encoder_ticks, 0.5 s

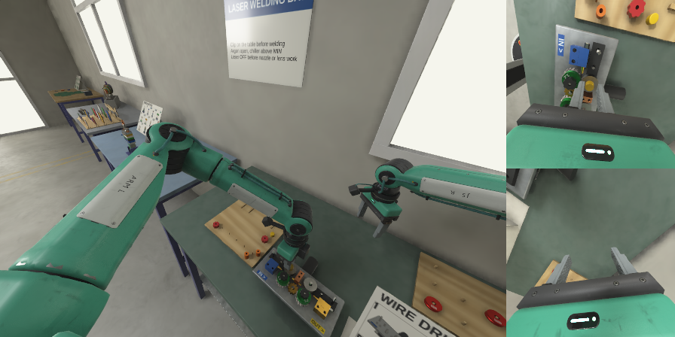R joints 103 40 -114 90 -80 74 -64, 647 -248 191, 0 0 -100, 93 37 0, 78. L joints 99 13 -119 104 93 -61 -27, 494 -7 105, -1 0 -100, 90 -43 -1, 24. Torso joints 738. Base. Camera 143 22 689, 81 22 -55, 26 -96 0
3217,2501,747,3074,1134,2891,1314,78,3177,2190,689,3229,3107,1354,1736,24,738,0,0,2048

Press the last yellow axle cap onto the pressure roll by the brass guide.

3217,2501,746,3074,1133,2891,1314,78,3176,2235,687,3120,3165,1338,1775,27,738,0,0,2048
